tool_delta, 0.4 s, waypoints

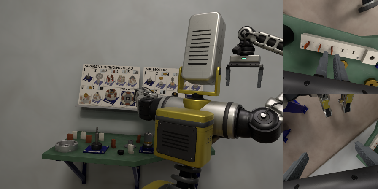R 431 -7 883, 0 100 0, -81 0 59, 110. L 280 344 1275, 0 100 1, -94 0 -33, 14. Base. Camera 418, 0 7 100, 100 -5 0

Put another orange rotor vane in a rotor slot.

R500500500 L500500511500500500500 B500500500
